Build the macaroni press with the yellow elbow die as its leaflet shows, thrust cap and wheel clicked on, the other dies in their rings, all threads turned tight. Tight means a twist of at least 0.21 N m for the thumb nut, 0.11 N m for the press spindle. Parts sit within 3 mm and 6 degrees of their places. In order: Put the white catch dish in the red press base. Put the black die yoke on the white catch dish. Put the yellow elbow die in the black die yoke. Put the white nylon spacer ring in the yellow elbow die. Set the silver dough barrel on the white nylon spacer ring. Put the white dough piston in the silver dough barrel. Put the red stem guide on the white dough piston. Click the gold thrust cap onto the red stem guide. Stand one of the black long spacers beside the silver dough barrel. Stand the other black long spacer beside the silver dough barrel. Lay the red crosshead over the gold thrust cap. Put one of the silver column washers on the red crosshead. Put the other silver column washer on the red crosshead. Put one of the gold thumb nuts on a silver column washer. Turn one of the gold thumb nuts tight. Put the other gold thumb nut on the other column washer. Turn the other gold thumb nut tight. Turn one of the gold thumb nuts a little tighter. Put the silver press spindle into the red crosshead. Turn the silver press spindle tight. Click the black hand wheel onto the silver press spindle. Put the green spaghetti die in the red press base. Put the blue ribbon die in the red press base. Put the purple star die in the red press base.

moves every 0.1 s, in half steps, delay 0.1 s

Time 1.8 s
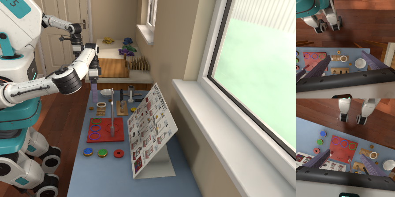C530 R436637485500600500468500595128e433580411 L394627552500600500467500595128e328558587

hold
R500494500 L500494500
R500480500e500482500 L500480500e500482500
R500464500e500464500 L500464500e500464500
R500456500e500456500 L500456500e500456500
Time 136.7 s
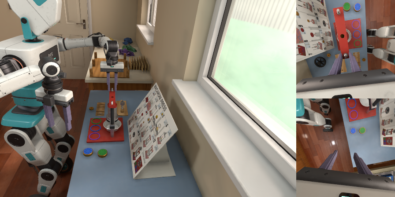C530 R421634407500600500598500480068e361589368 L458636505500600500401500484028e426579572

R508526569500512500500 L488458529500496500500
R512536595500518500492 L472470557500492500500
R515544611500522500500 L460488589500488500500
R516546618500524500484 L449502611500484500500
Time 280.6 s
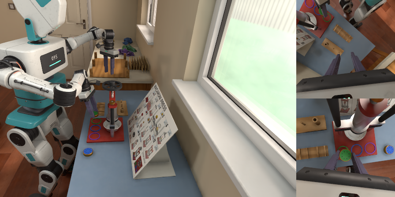C530 R432682498526597497489499401050e422606426 L443633566500600500417500555045e405580629

R500526506
hold
hold
hold
R508512504
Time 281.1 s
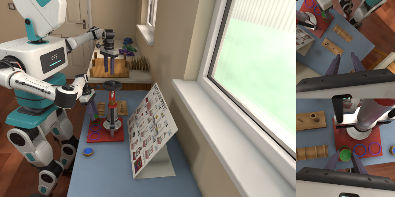C530 R432685499526597497490499400050e422608427 L443634566500600500417500555045e405581629

R515524506
R510522505
R504516502
R501512502
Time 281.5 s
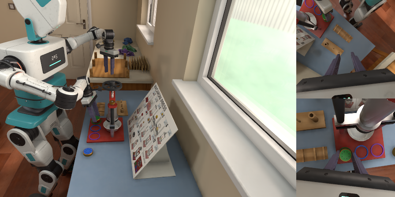C530 R434689500526597497490499400050e421610429 L443634566500600500417500555045e405581629

R500512500
hold
R500502500
hold
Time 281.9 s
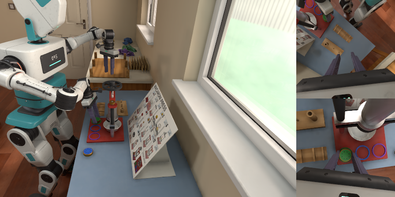C530 R434691500526597497490499400050e421611429 L443633566500600500417500555045e405580629

hold
hold
hold
hold
R500502500500500500514
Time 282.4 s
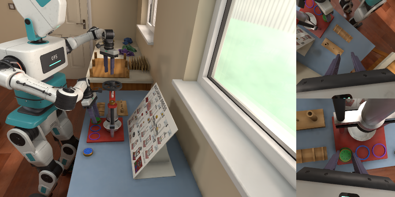C530 R434691500526597497490499400050e421611429 L443634566500600500417500555045e405581629

hold
hold
hold
hold
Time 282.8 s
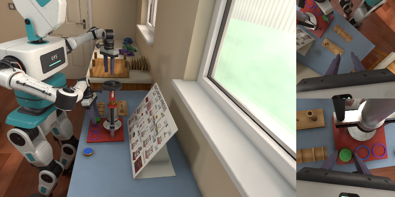C530 R434692500526597497490499400064e421611429 L443634566500600500417500555045e405581629

hold
hold
hold
hold
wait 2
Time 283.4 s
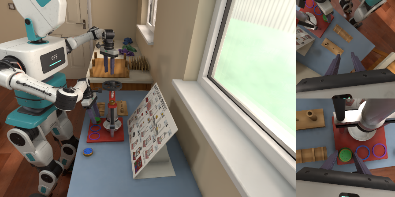C530 R434692500526597497490499400064e421611429 L443633566500600500417500555045e405581629

hold
hold
hold
hold
R500482500
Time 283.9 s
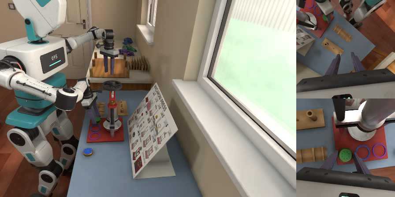C530 R434692500526597497490499400064e421611429 L443633566500600500417500555045e405581629

R500458500
R500428500
R500406500
R499398498
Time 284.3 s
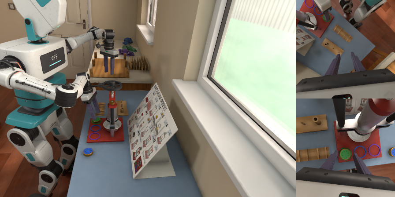C530 R434677500526597497490500400064e422604428 L443634566500600500417500555045e405580629

R494404492500496500500
R481440474500486503500
R466482450499474508503
R454516424499454517500
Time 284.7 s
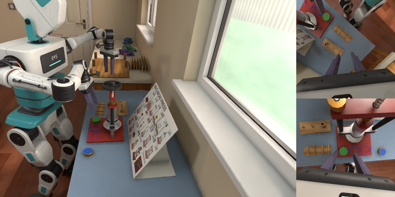C530 R430663494524597500501500400064e421597419 L443634566500600500417500555045e405581629

R447536406495434522504e450506385
R455544397491420523500
R469544395487412524506
R488544395484410524500
